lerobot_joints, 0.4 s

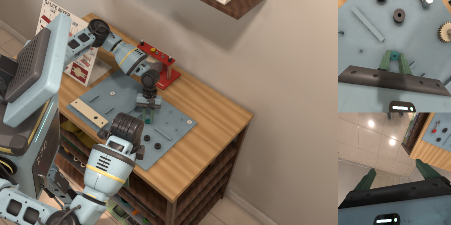R joints 110 25 -69 94 -76 115 -106, 418 -112 398, 0 1 -100, 0 100 1, 110. L joints 76 73 -95 97 106 -55 106, 388 377 24, 2 -42 -91, -100 -5 0, 24. Torso joints 513. Base. Camera 581 -732 1450, -5 63 -77, 99 15 5
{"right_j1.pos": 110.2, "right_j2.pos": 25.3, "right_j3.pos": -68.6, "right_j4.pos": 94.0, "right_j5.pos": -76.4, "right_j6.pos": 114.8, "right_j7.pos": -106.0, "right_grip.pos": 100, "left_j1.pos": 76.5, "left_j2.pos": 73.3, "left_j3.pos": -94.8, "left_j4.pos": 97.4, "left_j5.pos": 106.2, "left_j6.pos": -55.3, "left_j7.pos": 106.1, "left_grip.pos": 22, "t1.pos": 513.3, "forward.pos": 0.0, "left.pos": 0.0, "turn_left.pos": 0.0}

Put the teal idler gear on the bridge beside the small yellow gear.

{"right_j1.pos": 110.2, "right_j2.pos": 25.3, "right_j3.pos": -68.6, "right_j4.pos": 94.1, "right_j5.pos": -76.4, "right_j6.pos": 114.8, "right_j7.pos": -106.0, "right_grip.pos": 100, "left_j1.pos": 78.1, "left_j2.pos": 74.8, "left_j3.pos": -93.5, "left_j4.pos": 99.1, "left_j5.pos": 106.2, "left_j6.pos": -57.8, "left_j7.pos": 107.8, "left_grip.pos": 14, "t1.pos": 513.3, "forward.pos": 0.0, "left.pos": 0.0, "turn_left.pos": 0.0}
